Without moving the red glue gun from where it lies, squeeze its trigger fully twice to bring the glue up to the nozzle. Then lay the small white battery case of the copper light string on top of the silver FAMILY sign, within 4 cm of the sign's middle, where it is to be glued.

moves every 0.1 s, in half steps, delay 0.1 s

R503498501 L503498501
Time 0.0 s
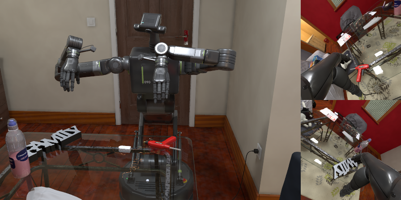C520 R403609598500600500492500400096t515488623i521606624m504606625r487607622l472604602e368610670 L507616572500600500508500600096t515512623i521394624m504394625r487393622l472396602e587576588

hold
Li501500500r500511501l500502501
Li502500500m501500500r500542494l502524507
Li502500500m502500500r502563467l506554496
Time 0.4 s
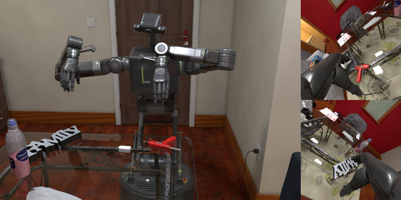C520 R403609598500600500492500400096t515488623i521606624m504606625r487607622l472604602e368610670 L507616572500600500508500600096t515512623i521394624m504394625r488396622l472396603e587576588

Lr503551448l507561468
Ll505539455
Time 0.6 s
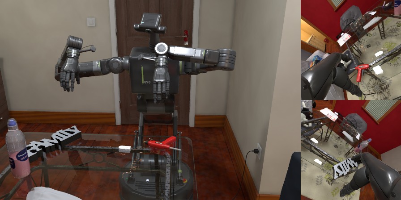C520 R403609598500600500492500400096t515488623i521606624m504606625r487607622l472604602e368610670 L507616572500600500508500600096t515512623i523395624m505394625r488437613l474423609e587576588

Ll501511465
Ll500499484
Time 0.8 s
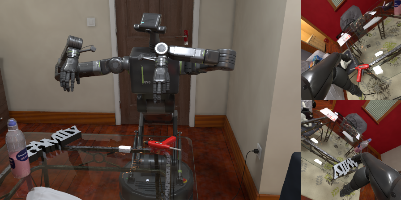C520 R403609598500600500492500400096t515488623i521606624m504606625r487607622l472604602e368610670 L507616572500600500508500600096t515512623i523394624m506394625r490460575l479462577e587576588

Li501502501r500499495l500499494
L506508495500492500500t500495501i501507501m500505500l501500497
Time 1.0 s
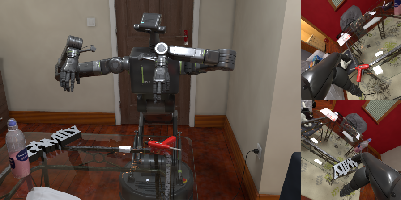C520 R403609598500600500492500400096t515488623i521606624m504606625r487607622l472604602e368610670 L507616572500600500508500600096t515512623i523394624m506394625r490461571l478461563e587576588

L513524485500478500500i500507501
L520544473500464500500t500496501m500505500
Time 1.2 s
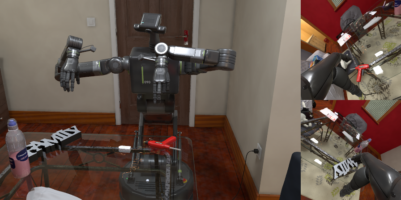C520 R403609598500600500492500400096t515488623i521606624m504606625r487607622l472604602e368610670 L507616572501600500506500600096t515511623i524397625m506395625r490460567l479461560e587576588

L524558467498456501500t500496501m500501500e487502495
L526568466498452501500t500490502i500503501m500504501r500500498l500499499e482500495
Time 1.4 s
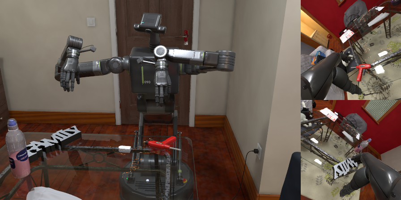C520 R403609598500600500492500400096t515488623i521606624m504606625r487607622l472604602e368610670 L509620569501600500495500600092t515508624i524402625m506399625r490460566l479461560e586578587

L523572469498450501500t500498500i501500500m500503500r500500499e475494494
L520576473500450500500t500496501i500502500l500500499e468508488
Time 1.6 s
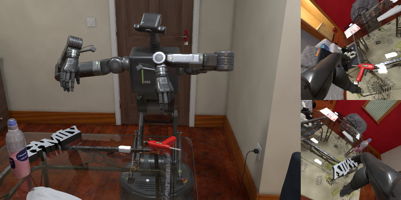C520 R403609598500600500492500400096t515488623i521606624m504606625r487607622l472604602e368610670 L511627566500600500478500598088t515504625i523402626m506400625r490460566l479461560e585577587

L519576474500450500500t500491501i500505501m500505500r500500498l500500498e463514487
L517578479500450500500t500502499i500499500m500499500r500500501l500500501e458514486
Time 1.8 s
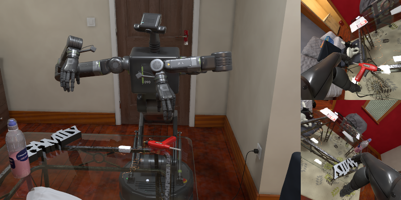C520 R403609598500600500492500400096t515488623i521606624m504606625r487607622l472604602e368610670 L513635563500600500462500592085t515502625i524403626m506402625r490460565l479461559e582578586

L515580484500450500500l500500501e456522485
L510570489500454500500i500496499e462534485
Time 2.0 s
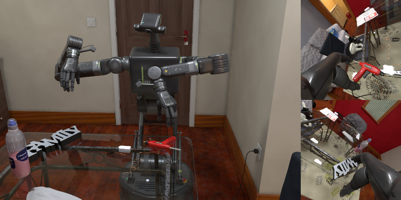C520 R403609598500600500492500400096t515488623i521606624m504606625r487607622l472604602e368610670 L515643560500600500446500584077t515497626i524406626m506404626r490460564l479461558e579580584

L507556492500460500500e464526488
L505536497498472501500e471510494
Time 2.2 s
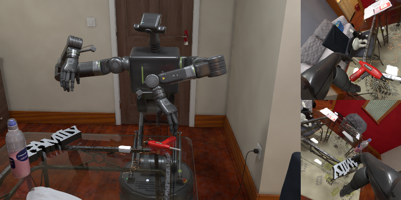C520 R403609598500600500492500400096t515488623i521606624m504606625r487607622l472604602e368610670 L516651559500600501433500574086t515503624i524402626m506402625r490460566l479461559e575583583

Le486502498
R502496504 L501500502
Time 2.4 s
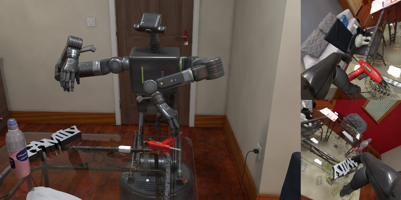C520 R403609598500600500492500400096t515488623i521606624m504606625r487607622l472604602e368610670 L516656558500600500425500566088t515504624i524402625m506401625r490460566l479461559e572584582

hold
hold
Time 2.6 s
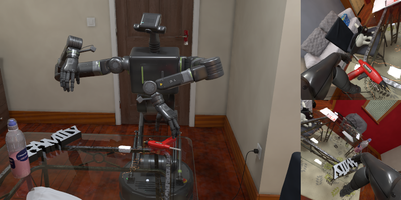C520 R403609598500600500492500400096t515488623i521606624m504606625r487607622l472604602e368610670 L516656558500600500424500565088t515504624i524402625m506401625r490460566l479461559e571584582

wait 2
L503496501
L504496503
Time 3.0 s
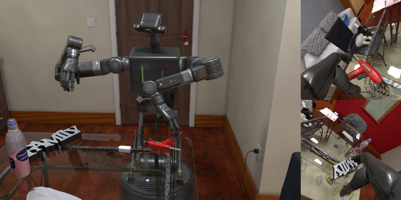C520 R403609598500600500492500400096t515488623i521606624m504606625r487607622l472604602e368610670 L516656558500600500424500565088t515504624i524402625m506401625r490460566l479461559e571584582

hold
hold
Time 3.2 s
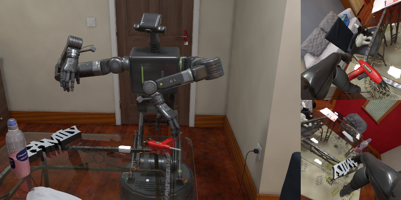C520 R403609598500600500492500400096t515488623i521606624m504606625r487607622l472604602e368610670 L516656558500600500424500565088t515504624i524402625m506401625r490460566l479461559e572584582

hold
L503524501t500496500i500503500m500503500
L504550500t500490500i500509500m500509500
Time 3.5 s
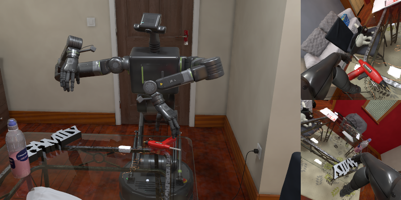C520 R403609598500600500492500400096t515488623i521606624m504606625r487607622l472604602e368610670 L516656558500600500424500565088t515504624i524402625m506401625r490460566l479461559e572584582

L504558503t500487500i500512500m500512500
L503542501t500488500i500511500m500512500
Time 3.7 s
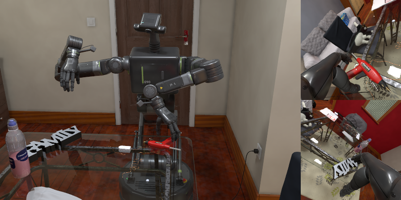C520 R403609598500600500492500400096t515488623i521606624m504606625r487607622l472604602e368610670 L516662558500600500424500565075t515498624i524408626m506407625r490460566l479461559e571587581

L501524502t500488500i500511500m501512500
L501512502t500488500i500512500m501512500
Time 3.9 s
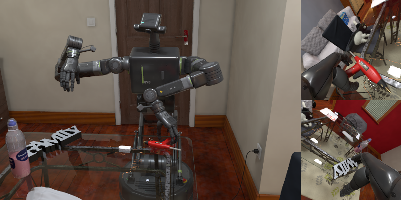C520 R403609598500600500492500400096t515488623i521606624m504606625r487607622l472604602e368610670 L516666558500600500424500565060t515490624i524415626m506415625r490460566l479461559e571590581

L504504503t500490500i500512500m500512500
Lt500491500i500512500m500512500
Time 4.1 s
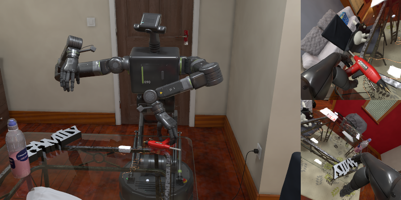C520 R403609598500600500492500400096t515488623i521606624m504606625r487607622l472604602e368610670 L516667558500600500424500565045t515483624i524423626m507423626r490460566l479461559e570591581

L506498499500502500500t500491500i500513500m500513500
L508498498500506500500t500496499i500502499m500502499
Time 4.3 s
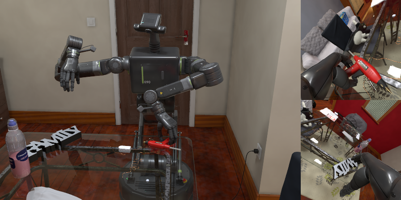C520 R403609598500600500492500400096t515488623i521606624m504606625r487607622l472604602e368610670 L517667558500600500424500565038t515481625i524428626m507428626r490460566l479461559e571591581

L510498498500506500500t501486497i499504498m499504497r500500497l500500498
L508498498500504500500t502475493i498507497m499507496
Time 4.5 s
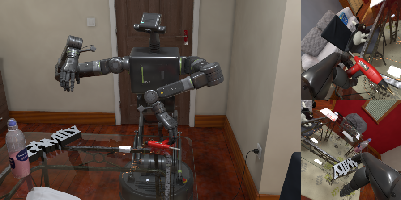C520 R403609598500600500492500400096t515488623i521606624m504606625r487607622l472604602e368610670 L517667558500600500426500567037t515481625i524430626m507429626r490460566l479461559e571591581

L506498499t502474493i498511497m499510496r500500497l501500497
L503498501500502500500t502476493i499515497m500513496r500500497e498492501
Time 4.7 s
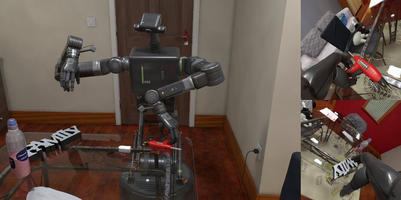C520 R403609598500600500492500400096t515488623i521606624m504606625r487607622l472604602e368610670 L518667558500600500427500568029t515474623i523430625m506430625r490460564l479461558e572591581

Li499516496m500514496r500500497l501499498
Lr500500497l500500498
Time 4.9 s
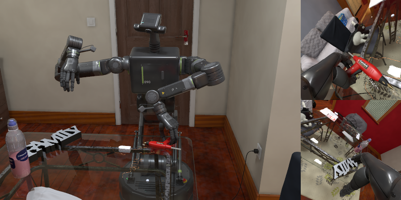C520 R403609598500600500492500400096t515488623i521606624m504606625r487607622l472604602e368610670 L518667558500600500427500568026t515473623i524431625m506432624r490460562l479461556e573591581

Lt502478493r500500497l500500498
Lm499511496l500500498
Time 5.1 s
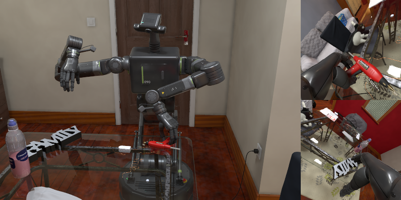C520 R403609598500600500492500400096t515488623i521606624m504606625r487607622l472604602e368610670 L518667558500600500427500568026t515474624i524432625m507433625r490460560l479460555e572590581

Lr500499497l500499498
hold
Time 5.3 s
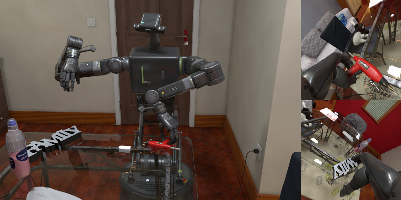C520 R403609598500600500492500400096t515488623i521606624m504606625r487607622l472604602e368610670 L518667558500600500427500568026t515474624i524432625m506433625r491460559l479460554e572590581

hold
Lt503477493r499499499l500499498
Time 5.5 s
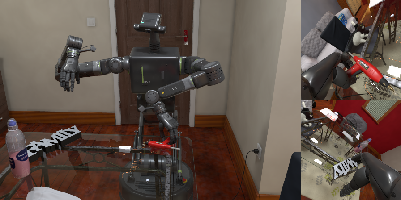C520 R403609598500600500492500400096t515488623i521606624m504606625r487607622l472604602e368610670 L518667558500600500427500568026t515474624i524432625m506433625r491459557l479459553e572590581

hold
Lt502479494i498512497m500510497
L501498502t501490498i499505499m500505499l500500501
L497498504500496500500t500501500i500499500m500499500r501501500
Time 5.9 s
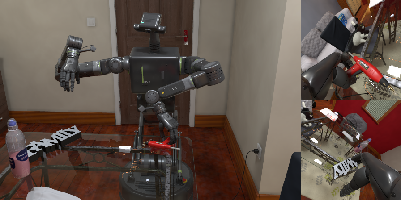C520 R403609598500600500492500400096t515488623i521606624m504606625r487607622l472604602e368610670 L518667558500600500427500568027t515474624i523432625m506433625r490458557l478459551e572590581

L495498504500494500500
L494498505500494500500t500499499i500499499m500499499
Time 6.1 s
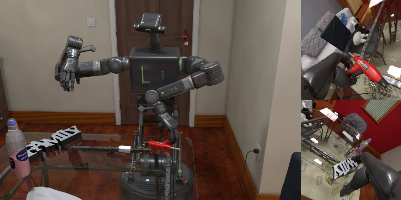C520 R403609598500600500492500400096t515488623i521606624m504606625r487607622l472604602e368610670 L517667558500600500426500567034t515479624i524430625m506430626r490459557l478459552e572590581

Lt500498499i500500499m500500499
L499498503t500499499i500498500m500499499
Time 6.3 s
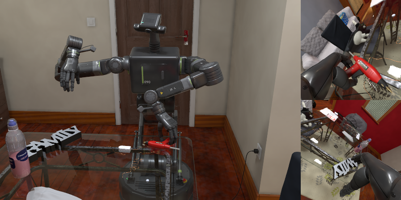C520 R403609598500600500492500400096t515488623i521606624m504606625r487607622l472604602e368610670 L517667558500600500425500566038t515481624i524428625m506428626r491459557l478459552e571591581

Lt500505500i500492501m500492500r500501502l500500502
Lt500507500i500488500m500489499r499501506l501502505
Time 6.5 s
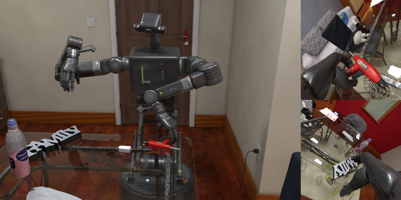C520 R403609598500600500492500400096t515488623i521606624m504606625r487607622l472604602e368610670 L517667558500600500425500566040t515482624i524427625m506427625r491459557l478459552e570591581

Lt500507500i500492500m500491500r499500505
Lt500503500i500498500m500497500r500500504l500500503
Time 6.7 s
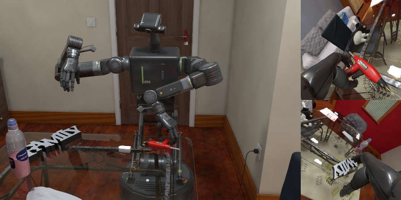C520 R403609598500600500492500400096t515488623i521606624m504606625r487607622l472604602e368610670 L517667558500600500425500566053t515486624i524419625m506419625r490460561l479460555e570591581

Lr500500502l500500502
Lt500493500i500504500m500504500r500500504l500501503
L503498501t500487500i500509500m500509500
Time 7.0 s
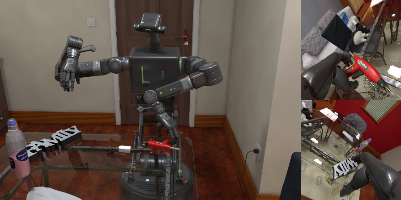C520 R403609598500600500492500400096t515488623i521606624m504606625r487607622l472604602e368610670 L517667558500600500425500566055t515488624i524418626m506418625r490460563l478460557e570591581

Li500512500m500512500
L504498500500502500500t500494500i500512500m500512500
